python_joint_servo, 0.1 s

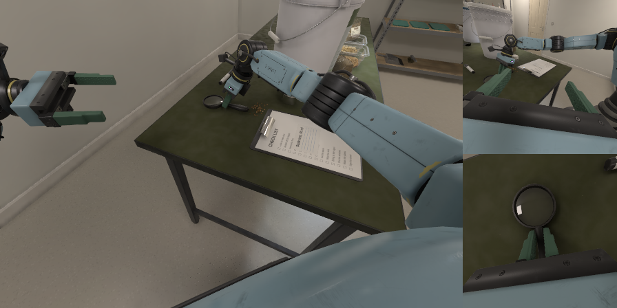R joints 72 21 -58 39 -106 72 -34, 677 -233 17, 29 30 -91, 70 -71 0, 17. L joints 51 24 -23 76 -61 87 -68, 506 95 212, -16 -98 -10, -98 17 -10, 110. Torso joints 149. Camera 94 -28 418, 62 -24 -75, -36 -93 0
right.servo_j([1.265, 0.373, -1.012, 0.680, -1.851, 1.253, -0.599])
right.gripper.move(0.017)
left.servo_j([0.888, 0.416, -0.400, 1.321, -1.068, 1.516, -1.189])
left.gripper.move(0.110)
torso.move(0.149)

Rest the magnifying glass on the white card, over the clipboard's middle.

right.servo_j([1.265, 0.389, -1.013, 0.716, -1.854, 1.262, -0.570])
right.gripper.move(0.000)
left.servo_j([0.888, 0.416, -0.400, 1.322, -1.068, 1.515, -1.189])
